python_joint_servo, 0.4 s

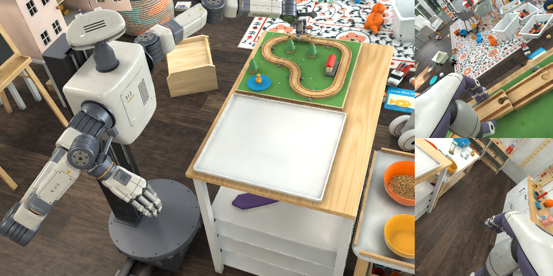R joints -28 80 73 132 92 -98 32, 355 -395 1073, 0 0 -100, 100 0 0, 96, tips 15 -12 123, 21 106 124, 4 106 125, -13 107 122, -28 104 102. L joints 92 70 -110 48 66 -62 80, 513 790 843, 7 1 -100, -2 -100 -2, 35, tips 16 -22 124, 23 -72 125, 7 -72 125, -10 -43 56, -22 -42 50. Torso joints 603. Base. Camera 920 -946 2069, -34 60 -72, 92 37 -13
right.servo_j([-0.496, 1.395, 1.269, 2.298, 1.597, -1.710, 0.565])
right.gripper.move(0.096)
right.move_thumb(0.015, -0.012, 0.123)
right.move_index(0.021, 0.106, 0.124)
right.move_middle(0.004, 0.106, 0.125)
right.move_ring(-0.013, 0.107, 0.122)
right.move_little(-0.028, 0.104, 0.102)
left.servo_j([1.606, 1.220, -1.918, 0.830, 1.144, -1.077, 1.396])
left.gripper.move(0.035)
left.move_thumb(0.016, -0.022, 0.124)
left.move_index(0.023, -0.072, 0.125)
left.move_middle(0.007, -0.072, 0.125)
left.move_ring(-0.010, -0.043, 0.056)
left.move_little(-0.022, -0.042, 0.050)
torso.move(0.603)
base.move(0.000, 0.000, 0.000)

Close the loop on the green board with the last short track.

left.servo_j([1.603, 1.225, -1.918, 0.837, 1.142, -1.075, 1.399])
left.gripper.move(0.020)
left.move_thumb(0.017, -0.039, 0.120)
left.move_index(0.022, -0.062, 0.123)
left.move_middle(0.006, -0.063, 0.122)
left.move_little(-0.021, -0.041, 0.051)
